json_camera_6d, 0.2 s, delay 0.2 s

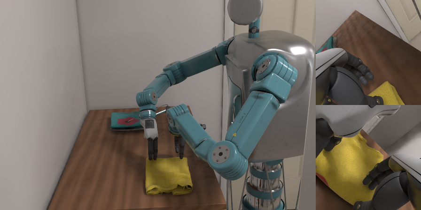R -18 191 1416, 3 95 32, 4 32 -95, 35, tips 15 22 124, 21 72 125, 4 72 125. L 89 186 1419, 4 95 32, 4 32 -95, 35, tips 15 -22 124, 21 -72 125, 4 -72 125. Base. Camera 683, -3 -95 -32
{"right": {"position": [-0.018, 0.191, 1.416], "rotation": [0.999, -0.043, 0.031, 0.043, 0.317, -0.948], "gripper": 0.035, "thumb": [0.015, 0.022, 0.124], "index": [0.021, 0.072, 0.125], "middle": [0.004, 0.072, 0.125]}, "left": {"position": [0.089, 0.186, 1.419], "rotation": [0.999, -0.047, 0.027, 0.041, 0.320, -0.947], "gripper": 0.035, "thumb": [0.015, -0.022, 0.124], "index": [0.021, -0.072, 0.125], "middle": [0.004, -0.072, 0.125]}, "base": [0.000, 0.000, 0.000]}

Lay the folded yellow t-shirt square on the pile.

{"right": {"position": [-0.018, 0.203, 1.420], "rotation": [0.999, -0.043, 0.031, 0.043, 0.317, -0.948], "gripper": 0.035, "thumb": [0.015, 0.021, 0.124], "index": [0.021, 0.071, 0.125], "middle": [0.004, 0.072, 0.125]}, "left": {"position": [0.089, 0.199, 1.423], "rotation": [0.999, -0.047, 0.028, 0.041, 0.320, -0.946], "gripper": 0.036, "thumb": [0.015, -0.021, 0.124], "index": [0.021, -0.072, 0.125], "middle": [0.004, -0.072, 0.125]}, "base": [0.000, 0.000, 0.000]}
